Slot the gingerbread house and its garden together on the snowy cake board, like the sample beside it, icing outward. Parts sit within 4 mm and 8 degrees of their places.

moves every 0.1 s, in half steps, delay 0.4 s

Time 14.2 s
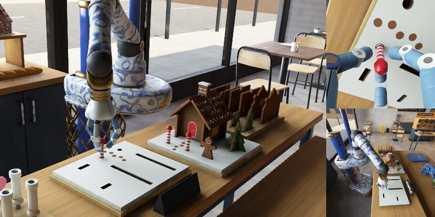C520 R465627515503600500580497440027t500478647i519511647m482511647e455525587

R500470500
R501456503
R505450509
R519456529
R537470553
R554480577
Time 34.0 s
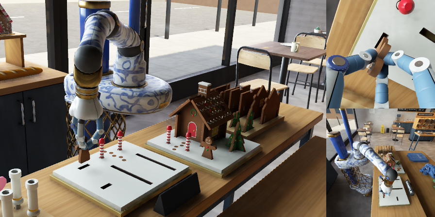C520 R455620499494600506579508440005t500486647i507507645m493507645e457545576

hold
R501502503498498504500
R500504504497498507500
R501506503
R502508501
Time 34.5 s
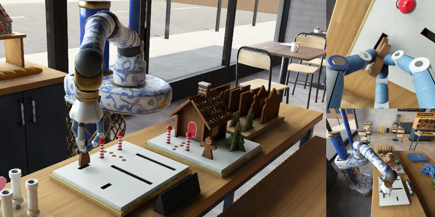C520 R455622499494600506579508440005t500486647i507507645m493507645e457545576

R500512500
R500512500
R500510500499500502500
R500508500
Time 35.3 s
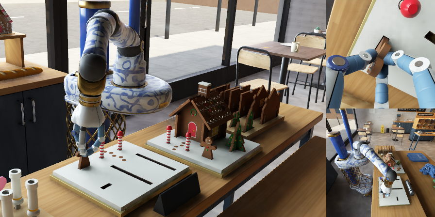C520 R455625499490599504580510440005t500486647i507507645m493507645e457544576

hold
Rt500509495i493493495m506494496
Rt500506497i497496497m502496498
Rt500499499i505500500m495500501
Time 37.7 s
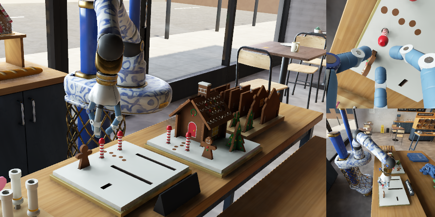C520 R466613515490599503580510440029t500477647i519511647m480511647e458525586

R576494607503502499500
R575496604
R577498605504502497500
R575498604
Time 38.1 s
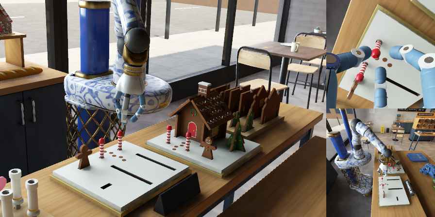C520 R483611538490599503580510440029t500477647i519511647m480511647e464509600

R573496603504502497500
R575496604
R577498605504502497500
R575498604
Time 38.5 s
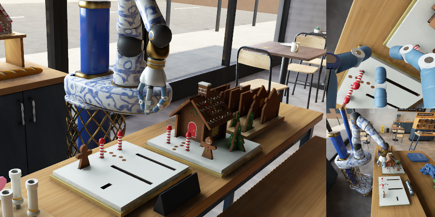C520 R500611561490599504579510439029t500477647i519511647m480511647e471500613

R575498604501502498500e520490534
R577498605501504498500
R577498605
R578498606504502497500
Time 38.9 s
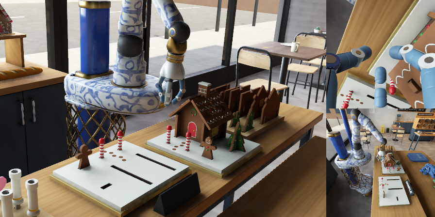C520 R516610584491600505578510439029t500477647i520511647m480511647e477495625

R577500605504502495500
R578500606
R579498604
R581498605502502496500
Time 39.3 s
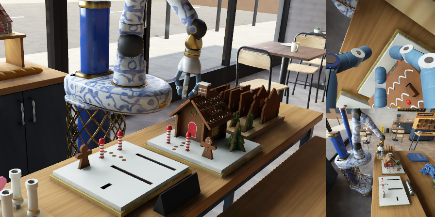C520 R533610607492600504577509437029t500477647i520511647m480511647e482493632

R577500605e554518488
R576500607
R576500602
R572502596
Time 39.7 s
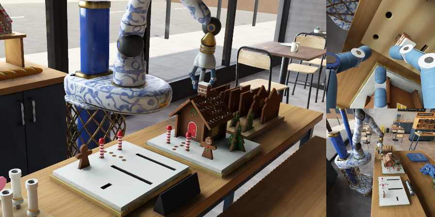C520 R549610630493600505577509436029t500477647i520511647m480511647e490494633

R559504581
R544506561
R530508539
R517508521
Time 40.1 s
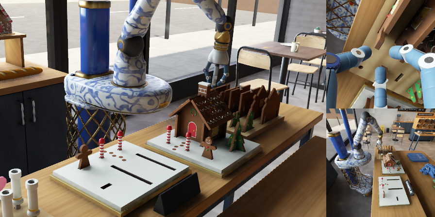C520 R566610653493600505576508436029t500477647i520511647m480511647e503499632

R506506507
hold
R500500500
hold
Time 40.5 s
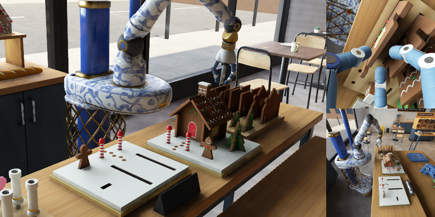C520 R574611665494600506576509436029t500477647i520511647m480511647e515504634

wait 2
R500512500
R500524500501500503500t500503500i498499500m502499500
R500530500t500504499i495497498m504498499
R500530500t500502500i497498500m502499500
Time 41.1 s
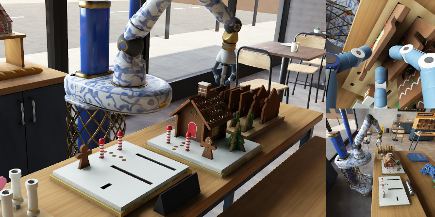C520 R574612665494600506576508436029t500477647i520511647m480511647e515504634

R500524500t500505500i495497500m504498500
R500516500m503498500
R500508500t500505500i495497500m504498500
Rt500505500i495497500m504498500
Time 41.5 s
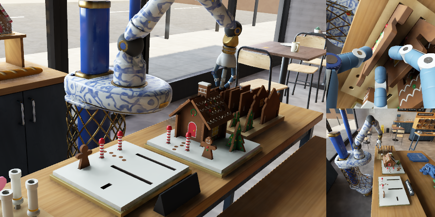C520 R575616665493600506576510436026t500479647i518510647m482511646e518506634

Rt500503500i495497500m504498500
Rt500500499i500500499m504497500
Rt500499499m504497500
Rm505497500
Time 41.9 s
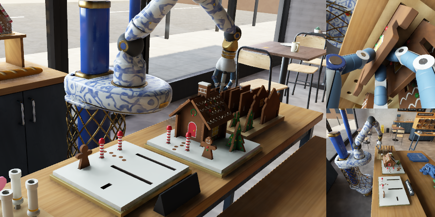C520 R575620665493600506576510436016t500484647i513508647m485509646e520508633

Rm505497500
Rm505496499
hold
Rt500505498i496497498m505496496
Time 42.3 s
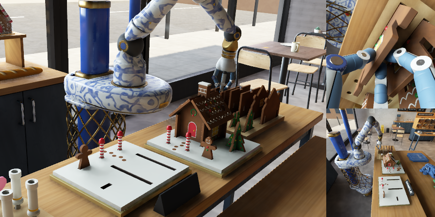C520 R575620665493600506576509436013t500484647i512507647m489507647e520508633

R500498500t500508497i492495496m509494494
R500486500t500510495i490494494m511493492
R500468500t500509496i492495496e482490496
R497440496500502500500t500509496e466480497
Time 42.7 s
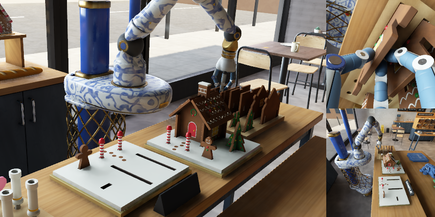C520 R575620665493600506576509436011t500483647i512507646m493505648e520508633

R496414489m508492494
R491396478500506500500
R484388464500510500500
R476394447500512500500
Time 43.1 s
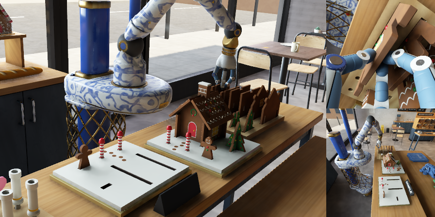C520 R574615665493600506576509436005t500485646i508505644m496505645e519507633

R471400431499516502500
R463414418499522502500
R458426407499526502500
R455436399499528502500
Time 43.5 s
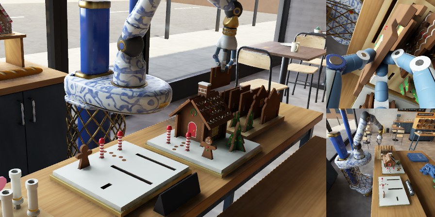C520 R572592659495600507573509432005t500484646i508505645m495505645e505499636

R453446394501530503500
R452456391501532503500
R450464390499534502500
R449468387497534501500
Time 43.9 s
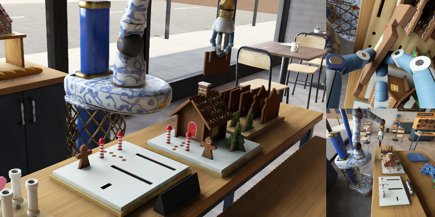C520 R564574640496600507560508421005t500484646i508505645m495505645e489492643

R448474385497532501500
R448480385499532502500
R448484385499532502500
R448488385499534502500
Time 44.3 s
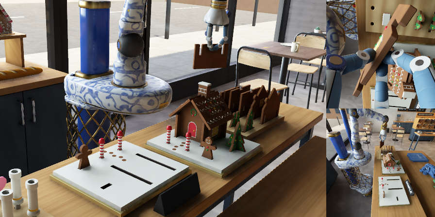C520 R553565617498600509539509408005t500484646i508505645m495505645e482491646

R446492386499534502500
R447496387497532501500e497512441
R448500385497532501500
R448506385497532501500
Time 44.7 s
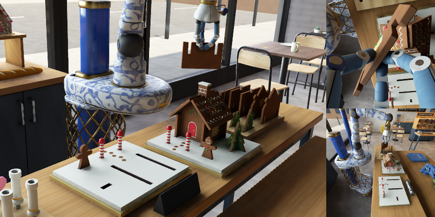C520 R541560591500600509515509402005t500484646i508505645m495505645e481491641

R449512387498532499500
R447520387498532499500
R449530387499532502500
R453542394499532502500
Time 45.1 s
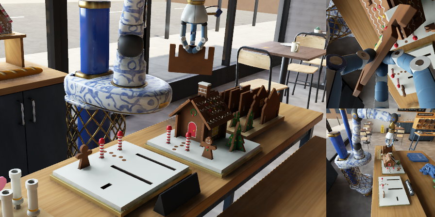C520 R530560566501600509490509401005t500484646i508505645m495505645e481494628

R456554397497530501500
R459568405497528501500
R463582414498526499500
R470598428498520499500
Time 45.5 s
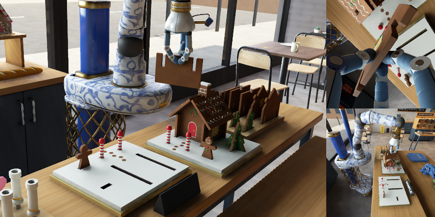C520 R518565542503600509466510406005t500484646i508505645m495505645e481501612

R476606442497516501500e489550453
R484606459496512500500e491542463
R490604473496508498500e496534471
R497592488498506499500
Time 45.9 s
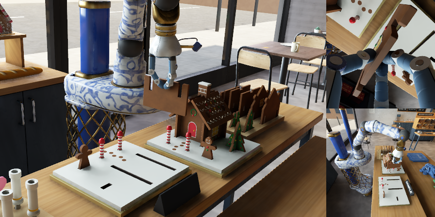C520 R509581522505600508448510415005t500484646i508505645m495505645e481513596

R501572494
R501546498
R500528500
Rm507492495
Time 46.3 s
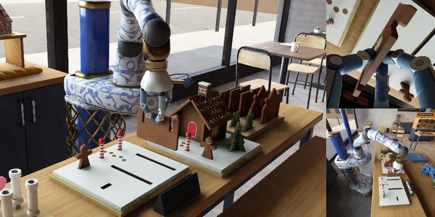C520 R505605513506600507441509420005t500484646i508505645m495505645e479524586

R502502501
hold
hold
R500498500
